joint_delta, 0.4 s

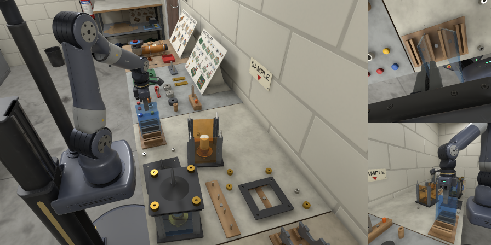R joints -51 18 107 1 54 50, 275 269 1001, 0 1 -100, 0 -100 -1, 4. Torso joints 535. Base. Camera 257 -685 1652, 16 76 -63, 97 -24 -5

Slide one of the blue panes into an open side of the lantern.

R568458410496636596496 B500500500
